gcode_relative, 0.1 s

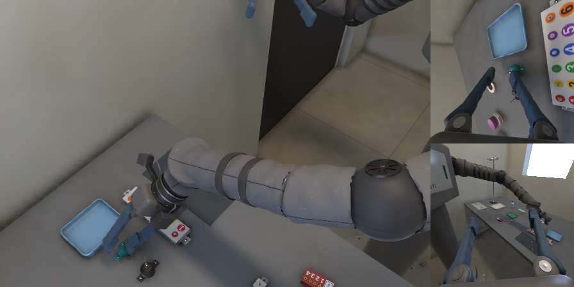R 394 -250 317, 5 100 -7, 97 -3 23, 124. L 786 95 52, 65 14 -74, -73 -16 -67, 36. Camera 653 503 831, -10 -63 -77, -99 16 -1

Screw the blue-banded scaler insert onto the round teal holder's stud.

T1 G91 G1 X0.0 Y-0.1 Z0.0
T2 G91 G1 X0.9 Y-4.4 Z0.1
